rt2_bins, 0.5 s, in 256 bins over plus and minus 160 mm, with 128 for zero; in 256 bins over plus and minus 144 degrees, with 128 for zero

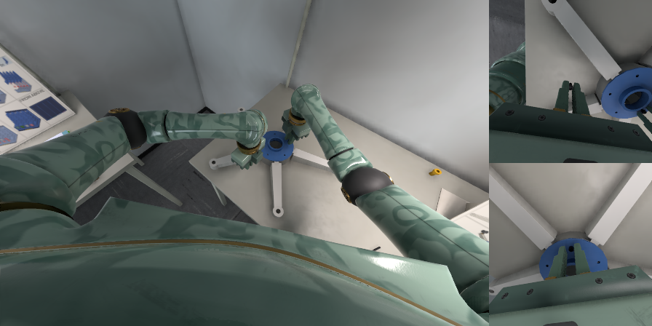R 539 -93 67, 1 0 -100, -82 -57 0, 16. L 380 50 92, 0 -1 -100, 86 -51 1, 8. Base. Camera 114 12 618, 45 9 -89, 19 -98 0

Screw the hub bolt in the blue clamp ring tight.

0 128 128 128 128 128 182 219 128 128 128 128 128 128 255 128 128 128
